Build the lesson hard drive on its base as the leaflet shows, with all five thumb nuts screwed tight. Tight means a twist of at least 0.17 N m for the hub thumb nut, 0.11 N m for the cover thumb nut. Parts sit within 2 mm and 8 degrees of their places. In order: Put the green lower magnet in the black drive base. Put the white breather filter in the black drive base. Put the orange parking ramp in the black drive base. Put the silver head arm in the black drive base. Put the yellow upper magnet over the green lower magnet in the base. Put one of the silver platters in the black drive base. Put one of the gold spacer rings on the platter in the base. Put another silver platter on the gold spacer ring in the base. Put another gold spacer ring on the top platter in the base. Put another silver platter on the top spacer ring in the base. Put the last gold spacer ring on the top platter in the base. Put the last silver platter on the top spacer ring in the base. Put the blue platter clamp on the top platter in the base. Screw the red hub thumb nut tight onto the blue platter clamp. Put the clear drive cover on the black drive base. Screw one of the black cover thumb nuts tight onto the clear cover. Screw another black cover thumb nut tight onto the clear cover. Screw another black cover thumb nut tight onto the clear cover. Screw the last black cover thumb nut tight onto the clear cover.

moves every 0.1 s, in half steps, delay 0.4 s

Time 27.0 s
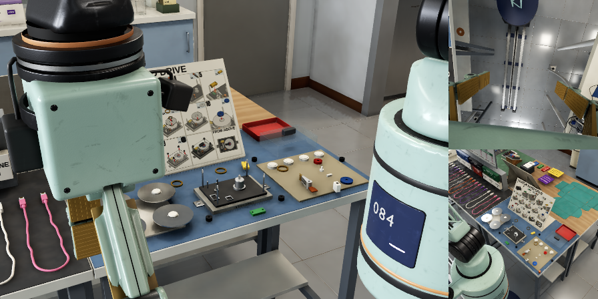C526 R476582337500600500546500411176e528402383

hold
B500500499
B501500496
B501500491
B502500487
B503500482
B504500478
B505500474
B506501469
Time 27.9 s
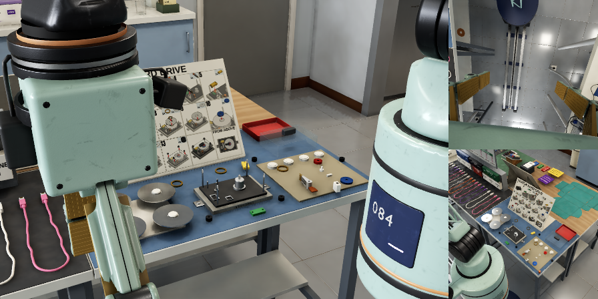C526 R473582340500600500544500410176e527402385

B508501465
B510501461
B511501457
B513502453
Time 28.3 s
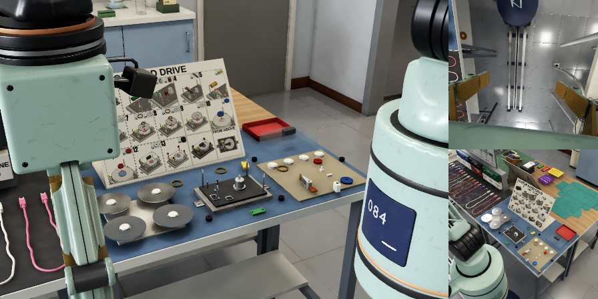C526 R464582349500600500537500407176e520402390

B515503449
B518504445
B520505442
B523507439
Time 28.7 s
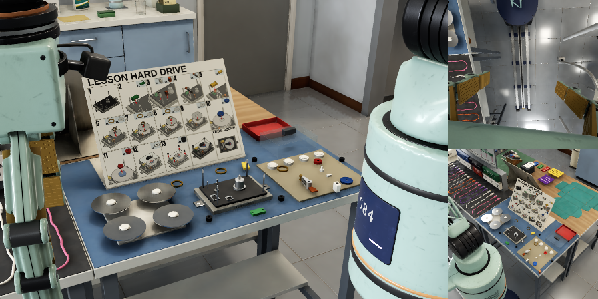C526 R449582364500600500526500403176e510402398

B526509435
B528511432
B531514429
B533518426
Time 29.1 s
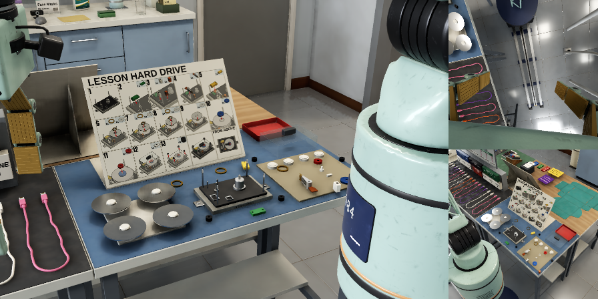C526 R430582386500600499509499400176e496402410

B535521423
B537524421
B538528419
B539533417
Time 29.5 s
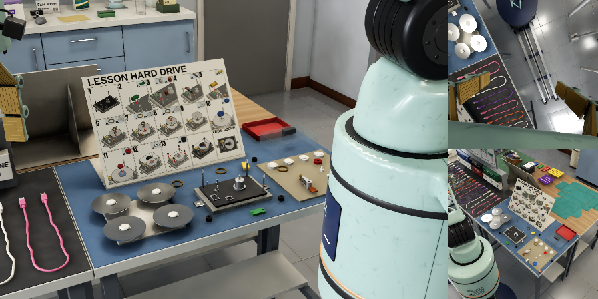C526 R410582414500600499489499401176e479402424

B539538415
B539542413
B538546412
B537551411
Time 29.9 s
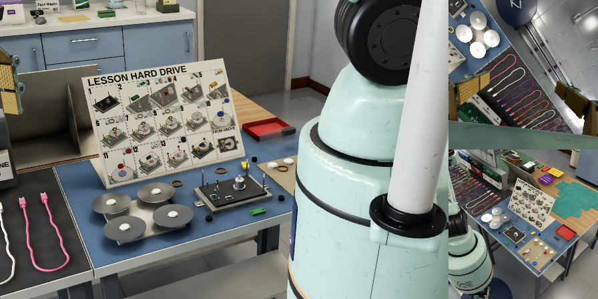C526 R392582444500600499466499406176e462402438

B534555410
B532558409
B528561408
B524564408
